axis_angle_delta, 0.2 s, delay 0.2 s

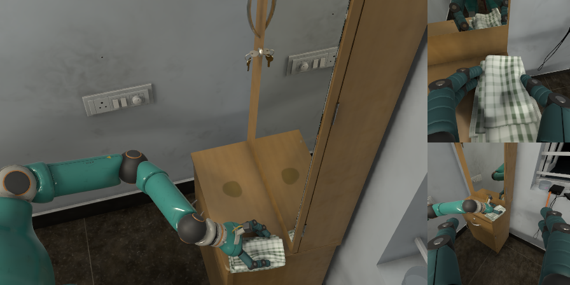R 425 -228 977, 78 53 -34, 56 -83 0, 126, tips 0 -75 146, 12 74 147, -12 74 147. L 722 0 690, 79 -13 -60, -22 -97 -8, 64, tips 0 43 146, 12 -34 147, -12 -43 147. Camera 427 -601 2019, 15 58 -80, 97 -26 0

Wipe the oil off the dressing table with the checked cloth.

right position: 0.0 0.0 0.0
left position: -0.1 -0.1 -0.3; rotation: -0.70 0.69 -0.19 0.6; gripper: 3.8; thumb: 0.0 -1.6 0.0; index: 0.0 0.9 0.0; middle: 0.0 1.5 0.0
